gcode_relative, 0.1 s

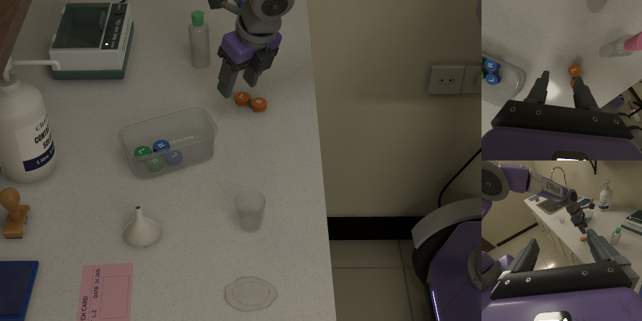R 372 -154 336, 45 85 -28, 87 -48 -7, 94. L 622 75 73, 24 -20 -95, -77 -63 -6, 48. Camera 583 1220 919, 2 -74 -67, -100 -1 -2

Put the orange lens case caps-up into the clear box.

T2 G91 G1 X-4.5 Y-7.1 Z-3.3 A-0.1 B1.1 C0.8 S48.1
